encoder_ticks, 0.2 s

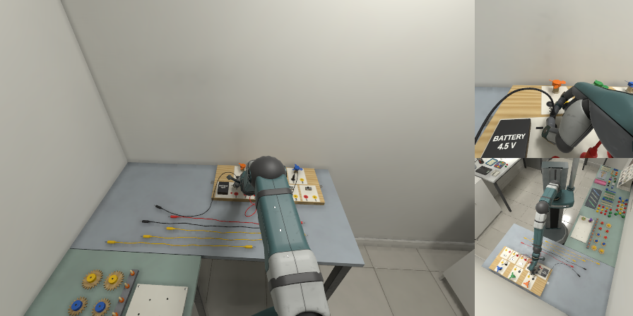R joints 15 70 78 -20 48, 774 -153 41, 49 33 -81, 63 -78 6, 2, tips 20 34 107, 19 56 108, 6 45 63. Torso joints 710. Base. Camera 19 142 873, 72 -29 -63, -37 -93 0
2217,2845,2934,1817,2590,2,20,34,107,19,56,108,6,45,63,710,0,0,2048

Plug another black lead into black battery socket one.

2218,2841,2916,1873,2519,0,19,46,100,21,45,102,6,45,63,710,0,0,2048
